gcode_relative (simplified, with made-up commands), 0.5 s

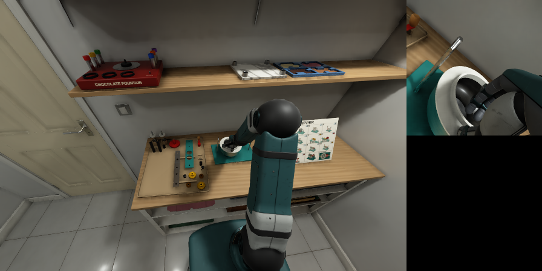R 586 -102 115, 0 -4 -100, 99 -16 1, 20, tips 15 29 124, 21 64 125, 3 64 125. Base. Head -7 44. Camera 22 162 800, 72 -9 -69, -13 -99 0

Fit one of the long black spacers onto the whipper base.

G91 G1 X-0.8 Y0.1 Z33.5 A0.0 B0.0 C0.0 S19.7
M100 (middle) 0.9 -0.1 0.0
